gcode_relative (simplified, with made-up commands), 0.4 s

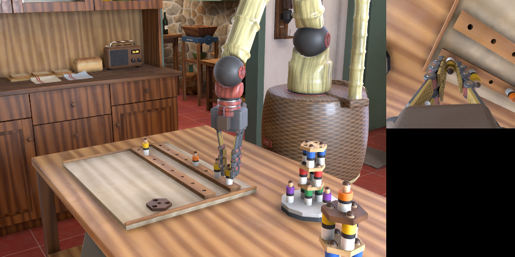R 509 363 67, 0 0 -100, 70 -72 -1, 19. Base. Camera 981 1478 537, -30 -91 -28, -95 32 -2

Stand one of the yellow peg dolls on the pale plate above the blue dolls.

G91 G1 X-0.9 Y1.2 Z12.8 A0.0 B0.0 C0.0 S0.4
